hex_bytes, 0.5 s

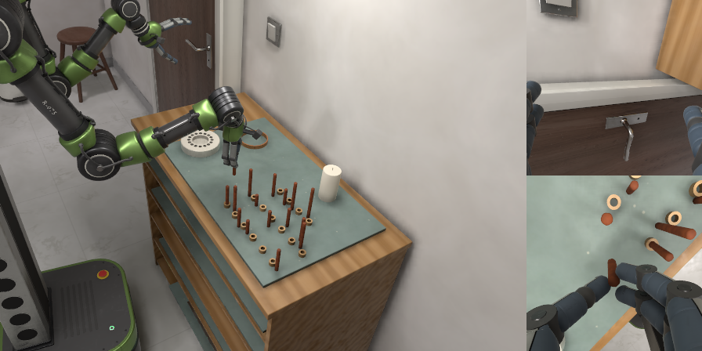R -37 827 1083, 1 100 -3, -27 -3 -96, 4, tips 0 -12 145, 12 10 147, -12 8 146. L -255 664 1553, 77 38 52, -31 93 -21, 126, tips 0 75 145, 12 -74 147, -12 -74 147. Base. Camera 1825, 4 63 78, 100 -6 0

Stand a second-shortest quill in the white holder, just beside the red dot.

40937C7DB7CD817803FE18008008008008008008008008007FC801802800800800000800800800800800800800800800800800800
